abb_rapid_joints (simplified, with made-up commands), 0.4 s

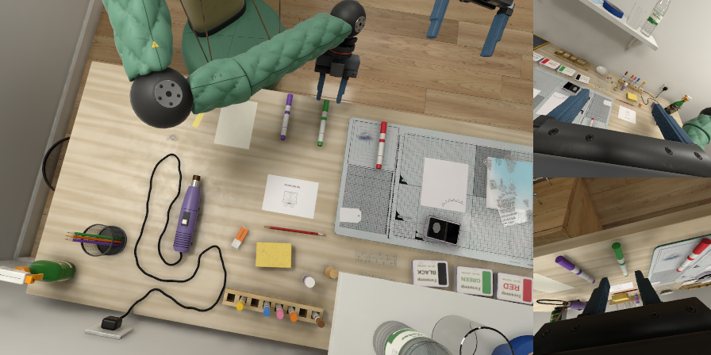R joints 70 25 -106 111 -145 106 -43, 659 -53 72, 47 -46 -75, 70 71 0, 45. L joints 34 21 -19 118 -126 72 10, 800 68 430, 58 -71 -39, -67 -69 28, 110. Torso joints 775. Camera 899 -433 1038, -15 11 -98, 57 82 0
T_ROB_R: MoveAbsJ [69.7,24.8,-105.9,111.1,-144.9,105.8,-42.9], v10, fine, tool0;
T_ROB_R: g_MoveTo 45.0;
T_ROB_L: MoveAbsJ [33.9,20.8,-18.5,118.1,-126.4,71.8,9.9], v10, fine, tool0;
T_ROB_L: g_MoveTo 110.0;
Set_torso [774.9];

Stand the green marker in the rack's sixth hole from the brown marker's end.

T_ROB_R: MoveAbsJ [71.2,23.2,-110.3,109.2,-143.8,102.8,-39.8], v60, fine, tool0;
